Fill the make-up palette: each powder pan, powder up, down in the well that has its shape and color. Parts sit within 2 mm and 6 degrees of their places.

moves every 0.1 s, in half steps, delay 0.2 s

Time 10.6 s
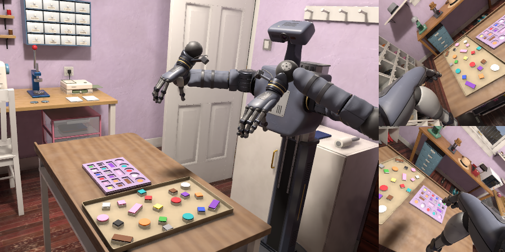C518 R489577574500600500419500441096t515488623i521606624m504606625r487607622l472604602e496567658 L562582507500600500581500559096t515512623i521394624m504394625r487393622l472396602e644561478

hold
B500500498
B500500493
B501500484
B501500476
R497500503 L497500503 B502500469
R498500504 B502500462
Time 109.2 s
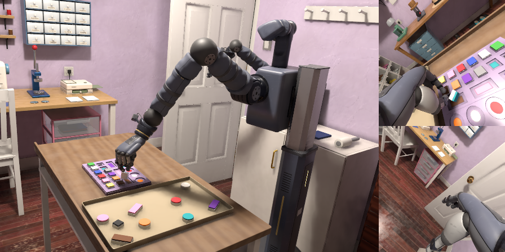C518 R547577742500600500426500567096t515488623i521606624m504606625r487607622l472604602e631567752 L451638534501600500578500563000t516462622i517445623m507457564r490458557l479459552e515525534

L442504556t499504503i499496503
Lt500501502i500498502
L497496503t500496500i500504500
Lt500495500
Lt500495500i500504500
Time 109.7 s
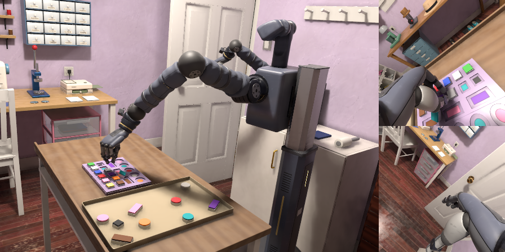C518 R547577742500600500426500567096t515488623i521606624m504606625r487607622l472604602e631567752 L434638549501600500580499560000t515464624i516443625m507457573r490460565l478461559e507536536

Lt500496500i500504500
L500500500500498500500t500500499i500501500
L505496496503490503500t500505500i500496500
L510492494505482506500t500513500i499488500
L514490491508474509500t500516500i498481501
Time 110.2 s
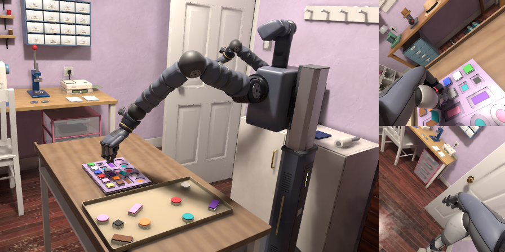C518 R547577742500600500426500567096t515488623i521606624m504606625r487607622l472604602e631567752 L434638549500600500580500561000t515459625i516447626m507456574r490460566l478461560e507536536

L519494489509468511500t500514500i498481500
L521496488509466514500t500508500i499491499
L522496489507466515500i500497499
L522498489506466513500
L521498488506466513500
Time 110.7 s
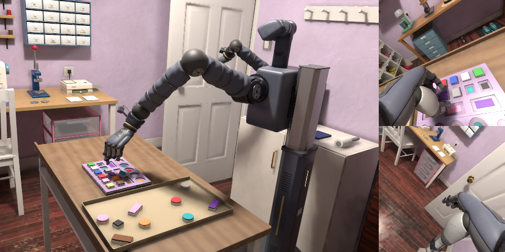C518 R547577742500600500426500567096t515488623i521606624m504606625r487607622l472604602e631567752 L438636547490599506562501578020t515477625i515428626m507456574r490460566l478461560e510534534

L522500489504466515500
L522502489504466515500
L522502489502466514500e497506500
L522502489502464514500e496508501
L521504491500464516500
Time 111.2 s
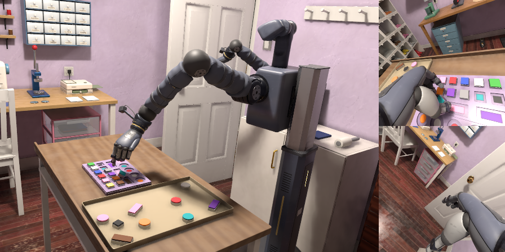C518 R547577742500600500426500567096t515488623i521606624m504606625r487607622l472604602e631567752 L443635544475597506534504594021t515479625i515428626m507456574r490460566l478461560e511534532

L521506491500466516500
L516506492499472511500
L512508495499480508500e502534483
L506512498499488506500e503536482
L503514500e499526490
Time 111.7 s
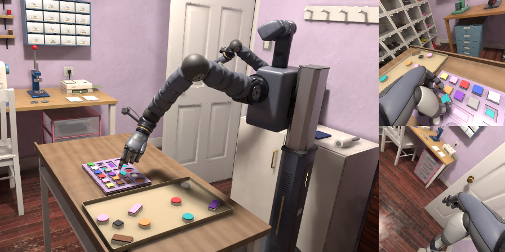C518 R547577742500600500426500567096t515488623i521606624m504606625r487607622l472604602e631567752 L448637540461592495501506600021t515479625i515428626m507456574r490460566l478461560e510540530

L500508500e499512496
hold
hold
hold
L502508499503502500500
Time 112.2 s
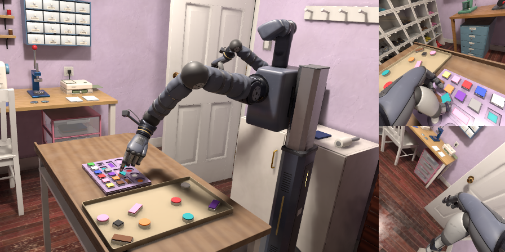C518 R547577742500600500426500567096t515488623i521606624m504606625r487607622l472604602e631567752 L449639540459591493497506600021t515479625i515428626m507456574r490460566l478461560e510544529

L500514497e507510489
L502514499504502502500e507516489
L502514499504502502500e505510493
L502516499e504516492
L500518500e499520496
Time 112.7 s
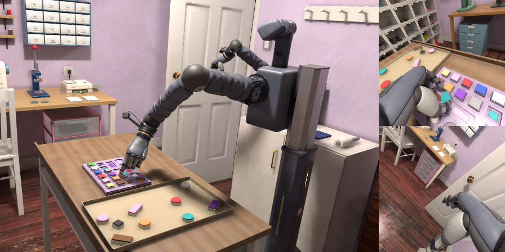C518 R547577742500600500426500567096t515488623i521606624m504606625r487607622l472604602e631567752 L449641540459591496498503600021t515479625i515428626m507456574r490460566l478461560e511546528

L498516501e499518496
L500512500e499512498
Le502508496
hold
L500502500
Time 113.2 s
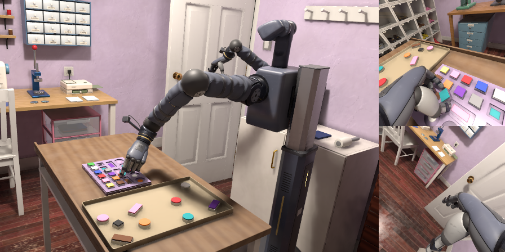C518 R547577742500600500426500567096t515488623i521606624m504606625r487607622l472604602e631567752 L449645540458591497499503600021t515479625i515429626m507456574r490460566l478461560e511550526

hold
hold
hold
Lt500493500i500505500
hold
Lt500494500i500506500
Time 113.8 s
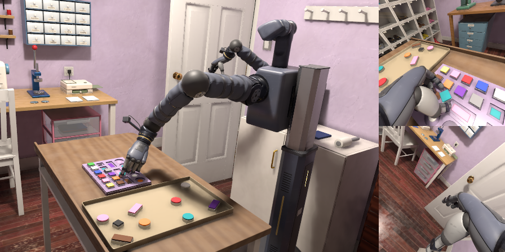C518 R548577742500600500426500567096t515488623i521606624m504606625r487607622l472604602e631567752 L449645540458591497499503600021t515479625i515429626m507456574r490460566l478461560e511551526

Lt500495500i500506500
Lt500499500i500502500
Lt501495498i501505498l501500499
Lt501491497i501509497m500500497r500499498l501499498
Lt501488496i501512496r500500497l501500497
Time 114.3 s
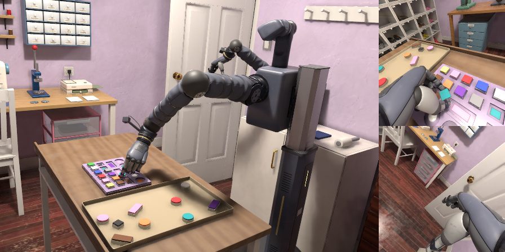C518 R548577742500600500426500567096t515488623i521606624m504606625r487607622l472604602e631567752 L449645540459591497499503600012t515472625i515434626m507456574r490460566l478461560e511551526

L500492500m500500497r500500497l501500497
L500466500t501489497i502511497m500500497r500500497l500500497
L498450501500504500500m500500497r500500497
L492460506501512494500m500500497r500500497l500500498
L483478511501520489500m500500497r500500497l500499498
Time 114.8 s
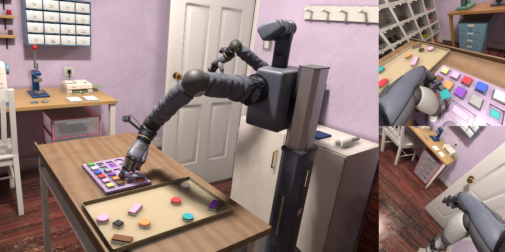C518 R547577741500600500426500567096t515488623i521606624m504606625r487607622l472604602e631567752 L449641540458591497499503600011t515471624i515435625m507456570r490460562l479461556e513546526

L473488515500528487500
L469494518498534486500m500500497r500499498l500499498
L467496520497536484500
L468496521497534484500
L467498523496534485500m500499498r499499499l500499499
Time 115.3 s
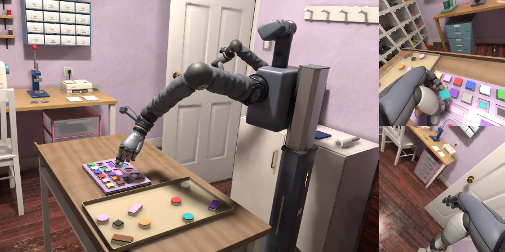C518 R547577742500600500426500567096t515488623i521606624m504606625r487607622l472604602e631567752 L444636544467594504520502598011t515471624i515435625m507456566r491460558l479460553e514544526

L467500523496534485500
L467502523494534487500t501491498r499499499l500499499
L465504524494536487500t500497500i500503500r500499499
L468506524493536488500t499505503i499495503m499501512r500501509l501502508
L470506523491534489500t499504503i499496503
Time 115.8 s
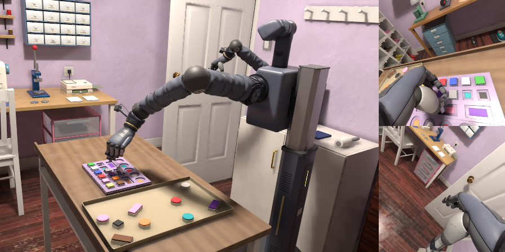C518 R547577742500600500426500567096t515488623i521606624m504606625r487607622l472604602e631567752 L436636550484598508550501587000t516461621i517445622m507455563r490458557l478459551e512548526

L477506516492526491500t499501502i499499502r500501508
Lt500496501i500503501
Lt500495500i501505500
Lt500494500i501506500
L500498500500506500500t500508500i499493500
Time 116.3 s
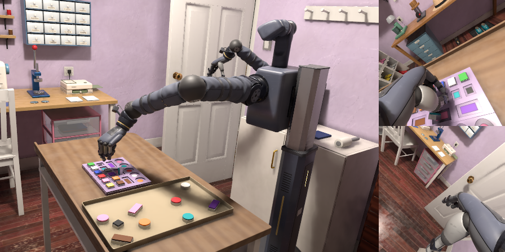C518 R547577742500600500426500567096t515488623i521606624m504606625r487607622l472604602e631567752 L429638555495600505570500571000t515463625i516443626m506456575r490460566l479461559e509555527

L502496499501518502500t500517500i499484500
L506494498503530500500t500518499i499483499
L509494495503536500500
L510494494504538502500t500505500
L510496494504538502500
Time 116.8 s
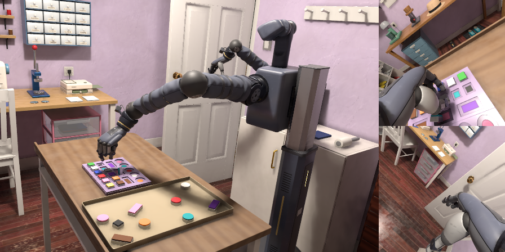C518 R547577742500600500426500567096t515488623i521606624m504606625r487607622l472604602e631567752 L430637554495600506579500562014t515474625i516433626m506456575r490460566l479461559e511550527

L510496494504538502500
L510496494504538502500
L510498494504540499500
L510498494504540499500
L509498495503534500500
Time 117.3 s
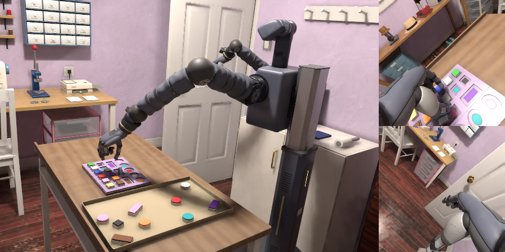C518 R547577742500600500426500567096t515488623i521606624m504606625r487607622l472604602e631567752 L433636553497599511595500530022t515479625i516429625m506456575r490460566l479461559e515539526

L506498495503524500500e483464535
L499496493501516502500e466454562
L500498497501516502500e454454580
L505500503502518499500e463472565
L508502501503522497500
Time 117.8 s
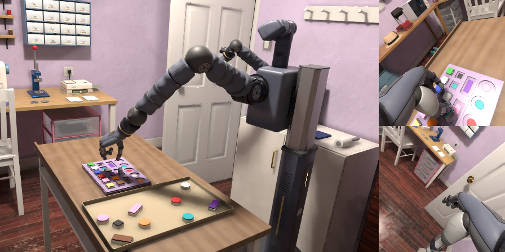C518 R547577741500600500426500567096t515488623i521606624m504606625r487607622l472604602e631567752 L435635551500599514600499503022t515479625i516429625m506456575r490460566l479461559e511529535

L509500495504530499500
L510500494504538499500
L510500494503540497500
L510500494503538497500
L512500495503538497500
